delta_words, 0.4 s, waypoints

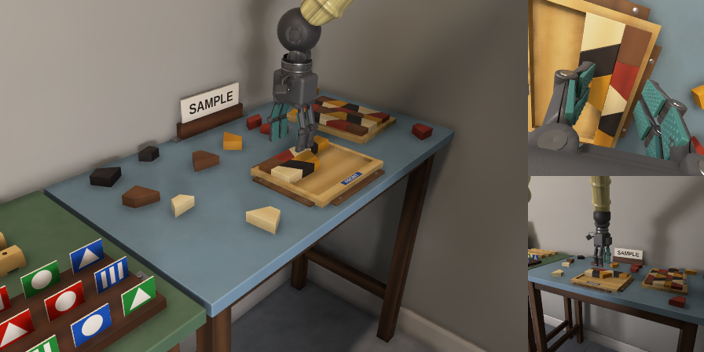R 77 453 1001, 0 100 0, -74 0 67, 62. Camera 530, 2 48 88, 100 -4 0

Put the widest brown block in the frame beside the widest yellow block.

R left 157 down 6 away 4 cw 6
